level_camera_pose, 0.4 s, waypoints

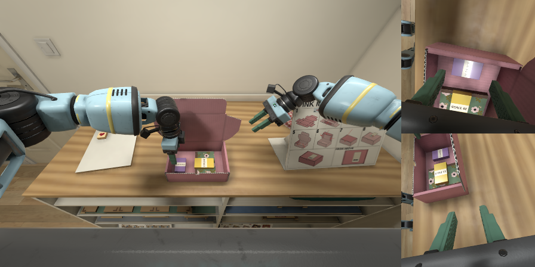R 219 397 432, -64 77 -1, -1 0 100, 38. L -101 465 342, 0 100 1, 3 -1 100, 72. Base. Head 0 46. Camera 568, 0 72 70, 100 0 0
R555599358436577499499500600038 L475616336500600501503499600072 B500500500 E500500

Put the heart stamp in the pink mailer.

L435613335490599514548493587066
